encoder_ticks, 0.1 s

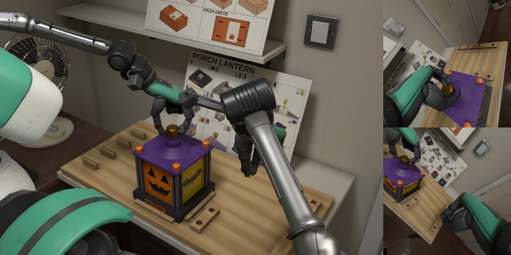R joints 101 83 -63 131 -92 83 -142, 412 -251 1115, 0 1 -100, 98 20 0, 0, tips 15 40 123, 23 48 125, 6 49 124, -10 42 61, -21 40 54. L joints 145 29 -128 106 114 -37 23, 503 9 1066, -1 0 -100, -74 67 1, 36, tips 15 -21 124, 24 -72 125, 6 -72 125, -10 -41 65, -22 -39 59. Torso joints 242. Base. Camera -119 -508 1556, 69 51 -52, 59 -81 0
3195,2993,1328,3538,1003,2990,431,0,15,40,123,23,48,125,6,49,124,-10,42,61,-21,40,54,3699,2373,587,3248,3348,1626,2308,36,15,-21,124,24,-72,125,6,-72,125,-10,-41,65,-22,-39,59,242,0,0,2048

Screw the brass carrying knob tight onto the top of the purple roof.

3195,2993,1329,3537,1003,2990,431,0,15,42,122,24,50,125,6,49,125,-10,42,60,-21,40,54,3817,2241,495,3281,3263,1622,2727,36,15,-21,124,24,-72,126,6,-71,125,-10,-41,66,-21,-39,59,242,0,0,2048
